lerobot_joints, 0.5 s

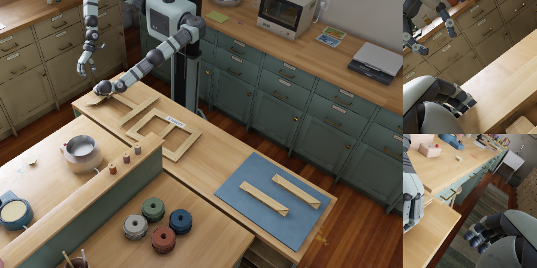R joints 131 27 24 114 11 19 -11, 546 -138 86, 8 32 -94, 100 -1 8, 46, tips 12 10 104, 17 68 105, 4 69 105, -10 69 102. L joints 83 -2 33 22 -35 -73 -50, 561 -11 15, -30 -8 -95, 0 100 -8, 33, tips 13 -15 104, 18 -61 105, 4 -61 105, -11 -61 102. Torso joints 734. Base. Camera 1421 1247 1303, -56 -39 -73, -62 78 6
{"right_j1.pos": 131.1, "right_j2.pos": 27.4, "right_j3.pos": 24.2, "right_j4.pos": 114.2, "right_j5.pos": 10.8, "right_j6.pos": 19.1, "right_j7.pos": -10.7, "right_grip.pos": 57, "right_thumb_x.pos": 12.2, "right_thumb_y.pos": 10.2, "right_thumb_z.pos": 104.4, "right_index_x.pos": 17.5, "right_index_y.pos": 68.2, "right_index_z.pos": 105.2, "right_middle_x.pos": 3.6, "right_middle_y.pos": 68.7, "right_middle_z.pos": 105.2, "right_ring_x.pos": -10.3, "right_ring_y.pos": 68.6, "right_ring_z.pos": 101.8, "left_j1.pos": 83.1, "left_j2.pos": -2.1, "left_j3.pos": 32.6, "left_j4.pos": 21.6, "left_j5.pos": -34.5, "left_j6.pos": -72.6, "left_j7.pos": -50.3, "left_grip.pos": 41, "left_thumb_x.pos": 12.6, "left_thumb_y.pos": -14.8, "left_thumb_z.pos": 104.3, "left_index_x.pos": 17.8, "left_index_y.pos": -60.8, "left_index_z.pos": 105.1, "left_middle_x.pos": 3.8, "left_middle_y.pos": -60.7, "left_middle_z.pos": 105.1, "left_ring_x.pos": -10.5, "left_ring_y.pos": -60.9, "left_ring_z.pos": 102.2, "t1.pos": 733.9, "forward.pos": 0.0, "left.pos": 0.0, "turn_left.pos": 0.0}

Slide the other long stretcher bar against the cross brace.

{"right_j1.pos": 131.2, "right_j2.pos": 27.4, "right_j3.pos": 24.3, "right_j4.pos": 114.2, "right_j5.pos": 10.9, "right_j6.pos": 19.0, "right_j7.pos": -10.6, "right_grip.pos": 57, "right_thumb_x.pos": 12.2, "right_thumb_y.pos": 9.9, "right_thumb_z.pos": 104.4, "right_index_x.pos": 17.4, "right_index_y.pos": 68.4, "right_index_z.pos": 105.3, "right_middle_x.pos": 3.7, "right_middle_y.pos": 68.8, "right_middle_z.pos": 105.1, "right_ring_x.pos": -10.3, "right_ring_y.pos": 68.4, "right_ring_z.pos": 101.6, "left_j1.pos": 82.7, "left_j2.pos": 0.2, "left_j3.pos": 32.1, "left_j4.pos": 21.4, "left_j5.pos": -38.0, "left_j6.pos": -74.3, "left_j7.pos": -49.0, "left_grip.pos": 23, "left_thumb_x.pos": 12.2, "left_thumb_y.pos": -27.9, "left_thumb_z.pos": 101.7, "left_index_x.pos": 17.6, "left_index_y.pos": -51.1, "left_index_z.pos": 103.3, "left_middle_x.pos": 3.9, "left_middle_y.pos": -55.6, "left_middle_z.pos": 104.1, "left_ring_x.pos": -10.6, "left_ring_y.pos": -58.4, "left_ring_z.pos": 102.1, "t1.pos": 733.3, "forward.pos": 0.0, "left.pos": 0.2, "turn_left.pos": 0.0}
